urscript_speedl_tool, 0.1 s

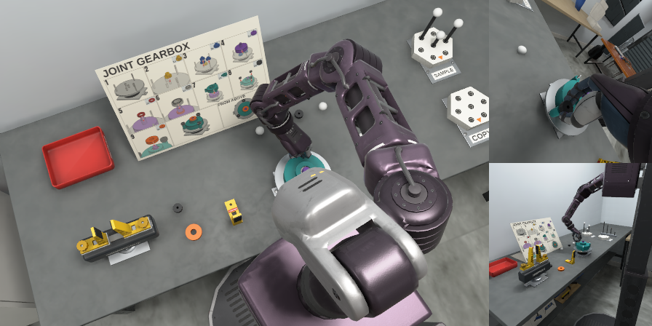R 131 1101 413, 0 100 0, 80 0 -60, 19, tips 13 22 104, 19 54 105, 6 54 105, -9 36 47, -18 35 42. Base. Camera 1207, 0 95 32, 100 0 0

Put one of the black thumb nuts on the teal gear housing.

speedl(in_tool([-0.001, 0.000, 0.004, 0.02, 0.02, 1.00]), a=5)
rq_move(243)
set_thumb([0.000, 0.000, 0.000])
set_index([0.000, 0.000, 0.000])
set_middle([0.000, 0.000, 0.000])
set_ring([0.000, 0.000, 0.000])
set_little([0.000, 0.000, 0.000])
set_base([0.000, 0.000, 0.00])
